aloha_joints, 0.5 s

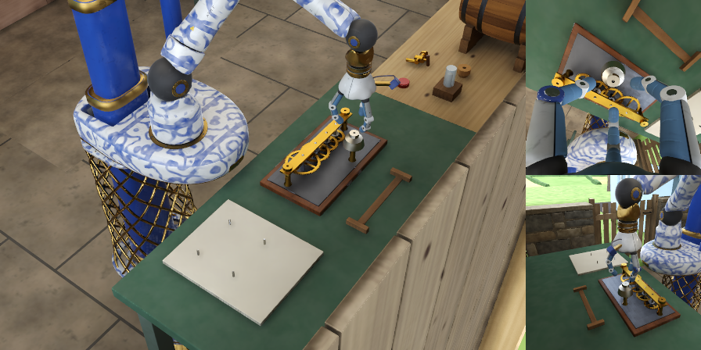R joints -73 40 -60 97 37 66 90, 463 245 983, 0 0 -100, 5 -100 0, 57, tips 0 -37 147, 32 18 146, -31 19 146. Torso joints 532. Base. Camera 1106 -922 2094, -45 55 -70, 79 61 -4
[-1.278, 0.690, -1.049, 1.694, 0.646, 1.145, 1.565, 0.40, 0.000, -0.037, 0.147, 0.032, 0.018, 0.146, -0.031, 0.019, 0.146, 0.532, 0.000, 0.000, 0.000]

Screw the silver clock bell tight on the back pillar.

[-1.275, 0.626, -1.046, 1.644, 0.573, 1.209, 1.362, 0.42, 0.000, -0.038, 0.147, 0.033, 0.019, 0.146, -0.032, 0.019, 0.146, 0.532, 0.000, 0.000, 0.000]
